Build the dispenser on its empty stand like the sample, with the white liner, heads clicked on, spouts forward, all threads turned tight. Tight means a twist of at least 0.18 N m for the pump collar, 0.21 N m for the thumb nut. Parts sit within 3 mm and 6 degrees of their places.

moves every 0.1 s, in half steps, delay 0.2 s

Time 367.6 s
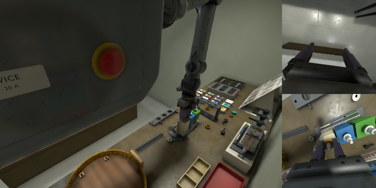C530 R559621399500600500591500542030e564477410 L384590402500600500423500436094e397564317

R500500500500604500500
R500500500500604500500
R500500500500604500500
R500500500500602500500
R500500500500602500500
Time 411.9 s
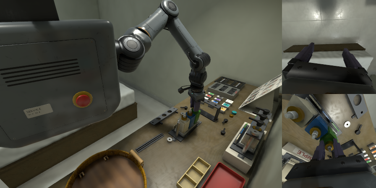C530 R579619418511599504482498598030e530495444 L377624449500600500412500452094e375598364

hold
R498508499
hold
hold
R499504502500522500500
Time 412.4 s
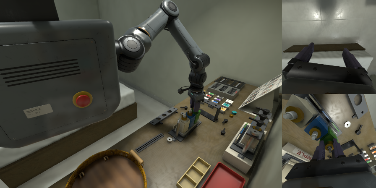C530 R579620418512599504481498598030e530495444 L378624449500600500412500452094e375598364

R499504504500544500500
R499504504499550502500
R499504504501550503500e513478481
R499504504502552501500
R501504504502552501500
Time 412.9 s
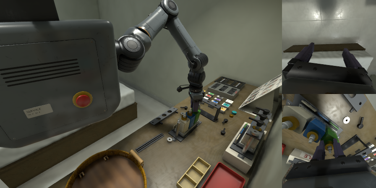C530 R579620418513599500512499599030e530492442 L377624449500600500412500452094e375598364

R501504504502552501500
R501504504502548501500
R501504504502530501500
hold
hold
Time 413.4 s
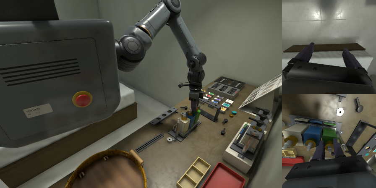C530 R579621419511599494555499584030e531489440 L378624449500600500412500452094e375598364

R499504502502500501511
hold
hold
hold
hold
hold
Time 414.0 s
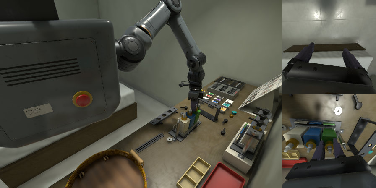C530 R579621419511599494556498583041e532489440 L377624449500600500412500452094e375598364

R503498499501500503500
R508496496507500511500
R511496493511500521500
R509496493507500515500
R503498497502500505500
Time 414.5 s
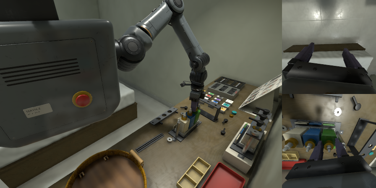C530 R581620418501600500556500583041e537490436 L378624449500600500412500452094e375598364

hold
hold
R500500500500500500460
R500500500
hold
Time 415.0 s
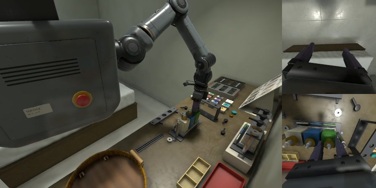C530 R581620418500600500556500583041e538491436 L377624449500600500412500452094e375598364

hold
hold
hold
R500500500500508500500
R500500500500546500500
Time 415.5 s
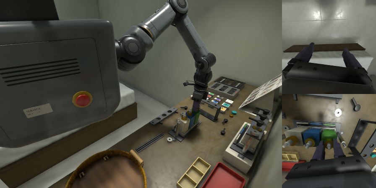C530 R581620418500600500556500583030e538491436 L377624449500600500412500452094e375598364

R500500500500588500500
R500500500500604500500
R500500500500608500500
R500500500500608500500e512488479
R500500500500608500500
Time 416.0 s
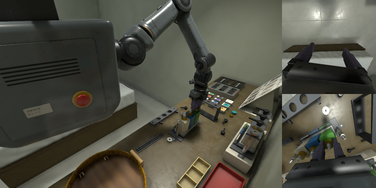C530 R581620418500600500598500520030e541487430 L377624449500600500412500452094e375598364

R502500501500608500500
R502500501500608500500
R500500500501608498500
R500500500501608498500
R502500501503608499500e513492477
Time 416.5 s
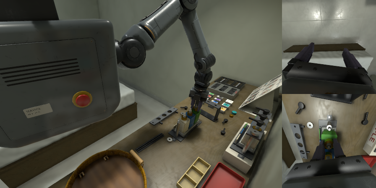C530 R580620418500600500567500426030e544483423 L377624449500600500412500452094e375598364

R502500501500608500500
R501500503500608500500
R502500501500608500500
R502500501501608498500
R502500501501608498500
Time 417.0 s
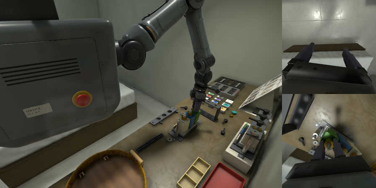C530 R581621418500600500470500405030e548481416 L377624449500600500412500452094e375597364

R500500500503608499500
R501500503503608499500
R501500503500608500500e511500474
R502500501500600500500
R502500501501562498500
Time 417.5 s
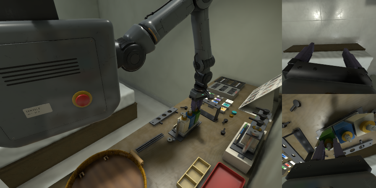C530 R581621418500600500401499488030e552480407 L377624449500600500412500452094e375598364

hold
hold
hold
R502500501501500498511
hold
hold
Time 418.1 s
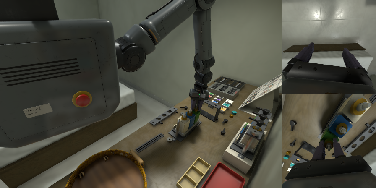C530 R580621418500600500400500505030e553480405 L377624449500600500412500452094e375598364

hold
hold
hold
R500500500500476500500
R500500500500436500500
R498500499500408500500
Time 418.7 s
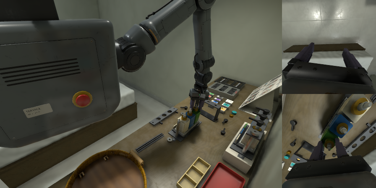C530 R581621418501600500400501503041e553480405 L377624449500600500412500452094e375598364

R497500501500398500500
R500500500500398500500
R500500500500398500500e485506535
R500500500500398500500
R500500500500400500500
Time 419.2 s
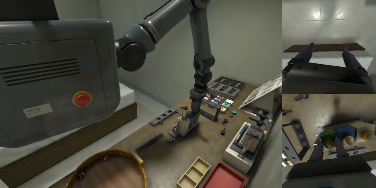C530 R581621418500600500435501424041e550481413 L377624449500600500412500452094e375598364

R500500500500400500500
R500500500500398500500
R500500500500398500500
R500500500500400500500
R500500500500398500500
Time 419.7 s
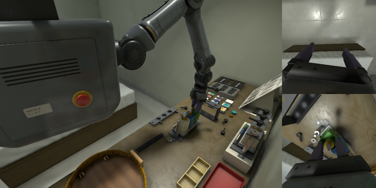C530 R581621418500600500527500404041e546483421 L377624449500600500412500452094e375598364

R500500500501398498500e483512530
R502500501501398498500
R500500500500398500500
R500500500500398500500
R500500500500400500500
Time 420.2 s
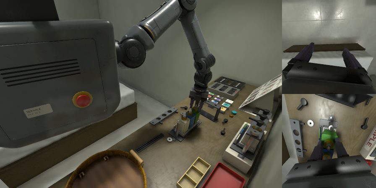C530 R581621418500600500598500479041e542486428 L377624449500600500412500452094e375598364

R500500500500400500500
R500500500500398500500
R500500500500422500500e491516520
R500500500500464500500
hold
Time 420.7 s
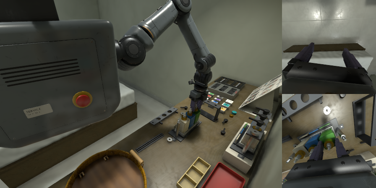C530 R581621418500600501580500560041e539489434 L377624449500600500412500452094e375598364

hold
R500500500500500500460
hold
hold
hold
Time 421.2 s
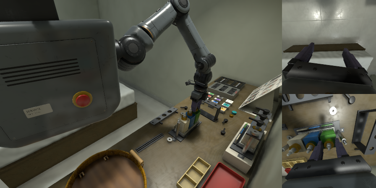C530 R581621418500600501574500567037e539490434 L377624449500600500412500452094e375598364

hold
hold
R500500500500526500500
R500500500500568500500
R500500500500596500500
R503500499500604500500
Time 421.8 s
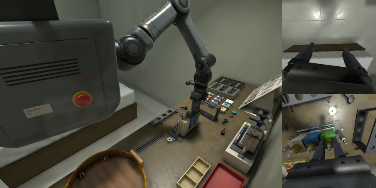C530 R580621418500600500584500555030e540489432 L377624449500600500412500452094e375598364

R503500499500604500500
R500500500500604500500e511490481
R500500500500606500500
R500502500500606500500
R500500500500604500500
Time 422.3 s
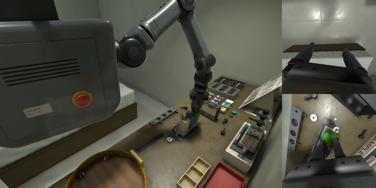C530 R581621418500600500587500450030e544485426 L377624449500600500412500452094e375597364

R500500500500606500500
R500500500500606500500
R499500502500604500500
R501500503500604500500e511494476
R502500501502606501500
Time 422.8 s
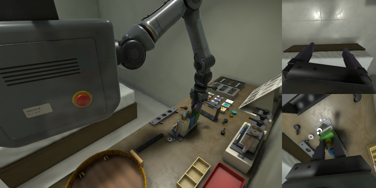C530 R581621418500600500514500401030e548482418 L377624449500600500412500452094e375598364

R502500501503606499500
R501500503501606498500
R501500503500606500500
R501500503503604499500
R502500501501604498500e511498474
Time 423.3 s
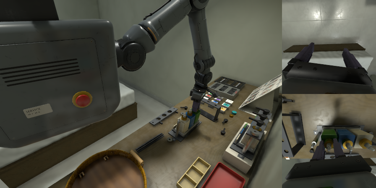C530 R581621418500600500417499444030e551481410 L377624449500600500412500452094e375598364

R500500500500604500500
R500500500500606500500
R502500501501606498500
R502500501501580498500
R500500500500538500500
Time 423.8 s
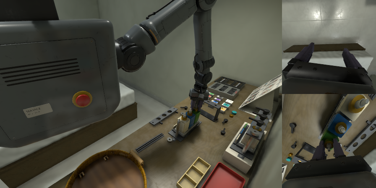C530 R581621418500600500409500541030e555481401 L377624449500600500412500452094e375598364

hold
hold
hold
R500500500500500500510
hold
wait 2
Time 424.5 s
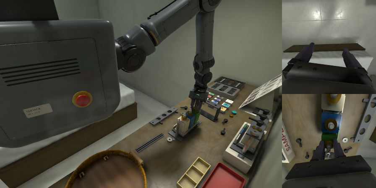C530 R581621418500600500417500556030e556481400 L377624449500600500412500452094e375598364

hold
hold
R500500500500476500500
R500500500500434500500
R500500500500406500500e486498533
